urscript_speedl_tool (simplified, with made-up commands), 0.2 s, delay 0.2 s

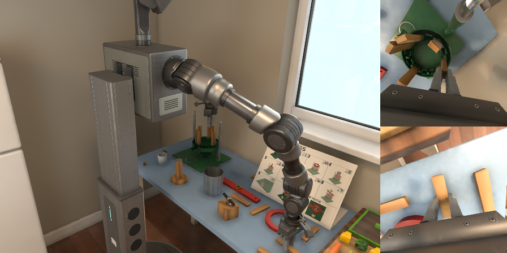R 398 893 885, 0 100 0, -81 0 -59, 24. L 127 717 1694, 0 100 0, 32 0 95, 11. Base. Camera 1667, 0 40 92, 100 -1 0

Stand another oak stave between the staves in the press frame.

right: speedl(in_tool([0.000, 0.000, 0.000, 0.00, 0.00, 0.00]), a=5)
right: rq_move(255)
left: speedl(in_tool([0.003, 0.003, 0.003, 0.00, 0.00, 0.00]), a=5)
left: rq_move(255)
set_base([0.000, 0.000, 0.00])
